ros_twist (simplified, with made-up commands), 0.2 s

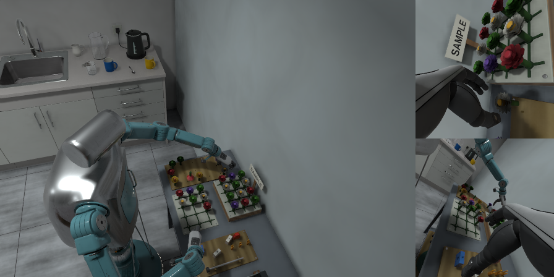R 412 -186 193, 5 25 -97, 19 95 26, 96, tips 15 -12 123, 21 106 124, 4 106 125. L 639 335 101, 16 32 -93, -89 45 0, 54, tips 15 -12 124, 21 -81 126, 4 -81 125. Base. Camera 343 -749 1424, 11 70 -70, 99 -9 6

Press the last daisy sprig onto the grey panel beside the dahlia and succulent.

right_twist: {linear: {x: 0.000, y: 0.000, z: 0.000}, angular: {x: 0.00, y: 0.00, z: 0.00}}
right_gripper: {position: 0.096}
right_thumb: {thumb_x: 0.000, thumb_y: 0.000, thumb_z: 0.000}
right_index: {index_x: 0.000, index_y: 0.000, index_z: 0.000}
right_middle: {middle_x: 0.000, middle_y: 0.000, middle_z: 0.000}
left_twist: {linear: {x: 0.000, y: -0.002, z: -0.002}, angular: {x: 0.00, y: 0.00, z: 0.00}}
left_gripper: {position: 0.055}
left_thumb: {thumb_x: 0.000, thumb_y: 0.000, thumb_z: 0.000}
left_index: {index_x: 0.000, index_y: 0.000, index_z: 0.000}
left_middle: {middle_x: 0.000, middle_y: 0.000, middle_z: 0.000}
cmd_vel: {linear: {x: 0.000, y: 0.000}, angular: {z: 0.00}}
